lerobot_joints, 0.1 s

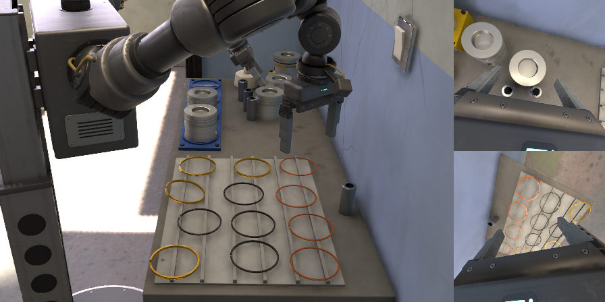R joints 150 51 -137 120 -77 31 -138, 418 -402 272, 0 0 -100, -97 -26 0, 110. L joints 108 47 -119 106 -44 -14 -55, 632 287 138, 55 -20 -81, -35 -94 -1, 110. Torso joints 690. Base. Camera -39 -1139 700, 32 82 -47, 93 -36 2
{"right_j1.pos": 149.6, "right_j2.pos": 51.2, "right_j3.pos": -137.1, "right_j4.pos": 120.0, "right_j5.pos": -77.1, "right_j6.pos": 30.6, "right_j7.pos": -137.7, "right_grip.pos": 100, "left_j1.pos": 108.3, "left_j2.pos": 47.1, "left_j3.pos": -118.8, "left_j4.pos": 106.4, "left_j5.pos": -43.5, "left_j6.pos": -14.1, "left_j7.pos": -54.8, "left_grip.pos": 100, "t1.pos": 689.7, "forward.pos": 0.0, "left.pos": 0.0, "turn_left.pos": 0.0}

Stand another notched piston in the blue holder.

{"right_j1.pos": 149.6, "right_j2.pos": 51.3, "right_j3.pos": -137.1, "right_j4.pos": 120.0, "right_j5.pos": -77.0, "right_j6.pos": 30.7, "right_j7.pos": -137.8, "right_grip.pos": 100, "left_j1.pos": 108.1, "left_j2.pos": 39.5, "left_j3.pos": -119.0, "left_j4.pos": 94.4, "left_j5.pos": -48.5, "left_j6.pos": -2.6, "left_j7.pos": -57.1, "left_grip.pos": 100, "t1.pos": 689.7, "forward.pos": 0.0, "left.pos": 0.0, "turn_left.pos": 0.0}
